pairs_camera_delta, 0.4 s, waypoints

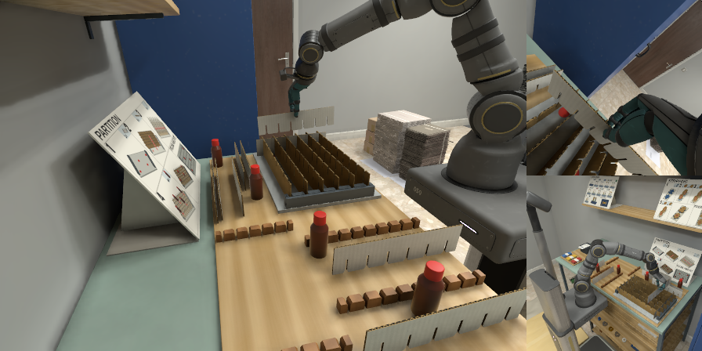R 102 -196 918, 6 92 39, -20 -37 91, 0, tips 13 33 104, 17 44 104, 3 44 103. Base. Camera 402, -5 -90 -44

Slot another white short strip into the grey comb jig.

position x=-3 y=+9 z=+20 rotation rx=+0.1 ry=-0.2 rz=+0.3 thumb thumb_x=+1 thumb_y=+13 thumb_z=-5 index index_x=-1 index_y=-8 index_z=-4 middle middle_x=+1 middle_y=-4 middle_z=-2 | base forward=+0 left=+0 turn_left=+0.0
